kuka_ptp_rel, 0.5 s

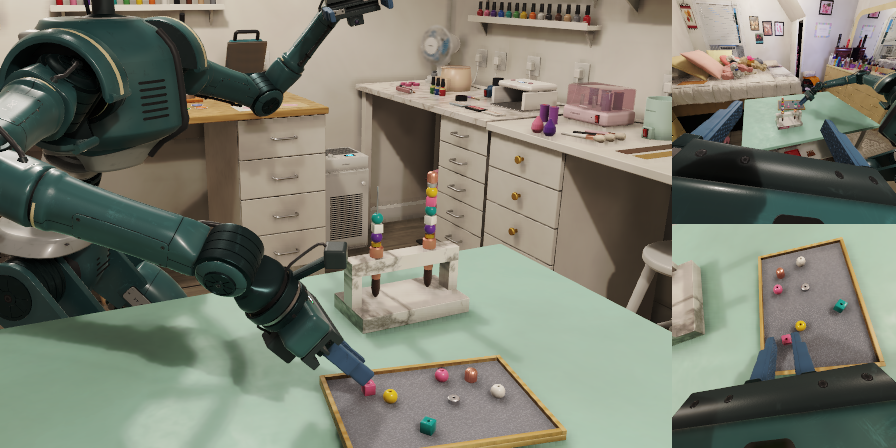R joints 52 84 -71 86 -65 34 -39, 512 -486 45, 63 28 -73, 40 -92 -1, 22. L joints 48 55 1 94 -51 82 -49, 450 288 421, 27 -96 -10, -94 -24 -22, 110. Torso joints 303. Base. Camera 569 -1219 470, -11 94 -32, 99 11 0

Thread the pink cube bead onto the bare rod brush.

R: PTP_REL {A1 4.27, A2 -3.19, A3 -5.91, A4 -3.72, A5 2.15, A6 -1.08, A7 -2.83}
L: PTP_REL {A1 0.12, A2 0.00, A3 -0.07, A4 -0.05, A5 -0.01, A6 0.01, A7 0.04}
